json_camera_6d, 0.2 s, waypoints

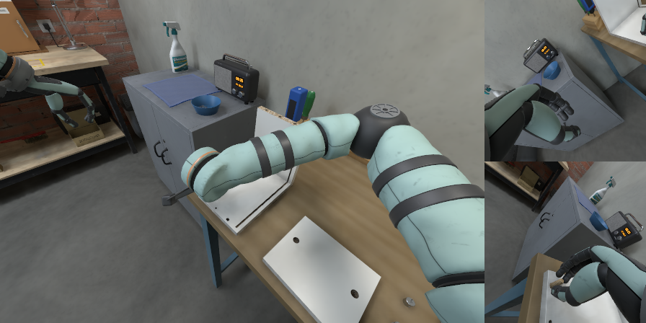R -99 82 503, -5 71 70, -24 -69 68, 13, tips 13 27 104, 20 52 105, 6 52 105. L -397 -101 465, -5 74 67, -57 53 -62, 18, tips 13 -24 105, 20 -55 105, 6 -55 105. Base. Head -14 32. Camera 445, 5 -74 -67
{"right": {"position": [-0.099, 0.082, 0.503], "rotation": [-0.969, 0.131, -0.207, -0.240, -0.688, 0.685], "gripper": 0.013, "thumb": [0.013, 0.027, 0.104], "index": [0.020, 0.052, 0.105], "middle": [0.006, 0.052, 0.105]}, "left": {"position": [-0.397, -0.101, 0.465], "rotation": [0.817, 0.417, -0.398, -0.575, 0.532, -0.622], "gripper": 0.018, "thumb": [0.013, -0.024, 0.105], "index": [0.020, -0.055, 0.105], "middle": [0.006, -0.055, 0.105]}, "base": [0.000, 0.000, 0.000], "head": [-0.245, 0.563]}

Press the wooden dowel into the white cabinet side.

{"right": {"position": [-0.099, 0.080, 0.501], "rotation": [-0.969, 0.131, -0.207, -0.240, -0.688, 0.685], "gripper": 0.015, "thumb": [0.013, 0.025, 0.105], "index": [0.020, 0.053, 0.105], "middle": [0.006, 0.053, 0.105]}, "left": {"position": [-0.397, -0.101, 0.465], "rotation": [0.817, 0.416, -0.399, -0.575, 0.532, -0.622], "gripper": 0.018, "thumb": [0.013, -0.024, 0.104], "index": [0.020, -0.054, 0.105], "middle": [0.006, -0.055, 0.105]}, "base": [0.000, 0.000, 0.000], "head": [-0.245, 0.563]}
